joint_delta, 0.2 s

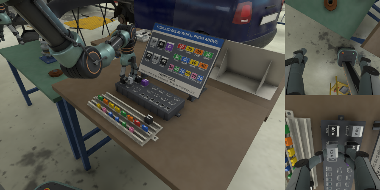R joints 19 12 76 11 -93 19, 530 -331 959, 4 -2 -100, 93 -37 5, 21, tips 0 -19 145, 12 19 146, -12 19 146. L joints 22 21 92 21 -114 91, 515 361 1084, 0 0 -100, 0 -100 0, 126, tips 0 75 145, 12 -74 147, -12 -74 147. Torso joints 931. Base. Camera -226 -625 1442, 78 23 -59, 29 -96 1

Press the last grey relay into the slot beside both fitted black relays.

R503497490492513538485t500532483i500473488m500475489 L499501502501499501500 B500500500
